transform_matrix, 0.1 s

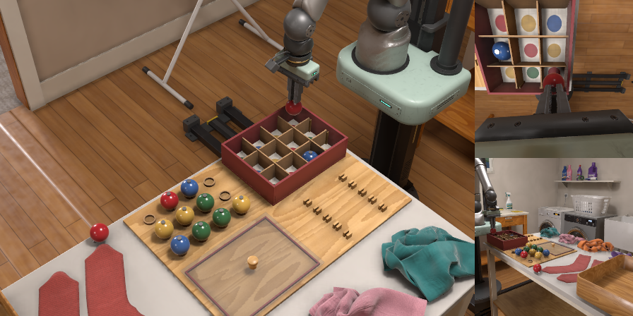R 385 -2 136, 0 0 -100, 9 -100 0, 8. Base. Camera 1362 920 1275, -45 -53 -72, -76 65 -1
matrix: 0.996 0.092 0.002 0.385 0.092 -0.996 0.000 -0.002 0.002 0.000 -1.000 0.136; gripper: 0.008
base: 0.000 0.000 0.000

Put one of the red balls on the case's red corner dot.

matrix: 0.996 0.093 -0.002 0.382 0.093 -0.996 -0.002 -0.003 -0.002 0.002 -1.000 0.130; gripper: 0.000
